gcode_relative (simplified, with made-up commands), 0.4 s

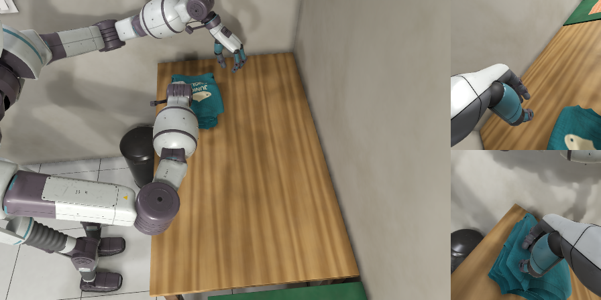R 553 336 88, 0 12 -99, 1 99 12, 29, tips 21 34 153, 30 83 155, 6 83 154. L 762 391 236, 0 -1 -100, -87 49 0, 26, tips 21 -35 153, 30 -81 155, 6 -81 155. Base. Camera 684 -688 1181, 2 58 -81, 100 -9 -3

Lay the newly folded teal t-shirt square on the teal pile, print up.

T1 G91 G1 X-0.2 Y0.1 Z-2.4 A0.0 B0.0 C0.0 S15.1
T1 M100 (thumb) -0.3 3.9 0.0
T1 M100 (index) 0.0 -7.3 -0.8
T1 M100 (middle) 0.0 -5.6 0.0
T2 G91 G1 X0.0 Y0.0 Z0.0 A0.0 B0.0 C0.0 S25.3
